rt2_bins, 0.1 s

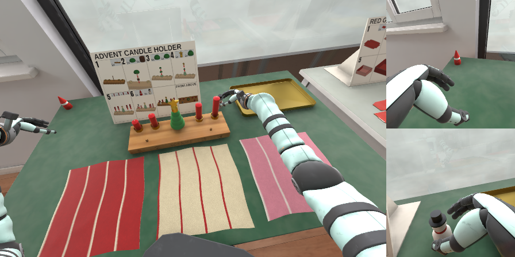R 745 11 43, 6 82 -57, 100 -8 0, 53, tips 12 7 105, 18 72 105, 3 72 105. L 407 622 122, 53 -23 -82, -40 -92 0, 51, tips 13 -8 105, 18 -71 105, 4 -71 105. Base. Head 12 38. Camera 201 20 502, 60 16 -78, 20 -98 -5

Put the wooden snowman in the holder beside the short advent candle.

0 128 130 124 128 128 128 89 128 128 128 128 128 128 128 128 128 128 128 128 128 128 128 94 128 128 128 128 128 128 128 128 128 128 128 128 128 128
